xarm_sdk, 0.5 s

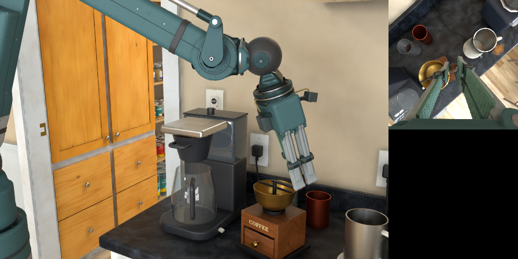R 841 -335 230, 35 1 -94, 4 -100 0, 24. Camera 392 -1193 577, 21 95 -24, 98 -22 -1
arm.set_servo_cartesian([840.8, -335.2, 230.5, -179.9, -20.4, 2.3])
arm.set_gripper_position(123)

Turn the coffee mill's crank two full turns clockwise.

arm.set_servo_cartesian([838.2, -335.9, 231.5, -180.2, -20.0, 2.5])
arm.set_gripper_position(330)
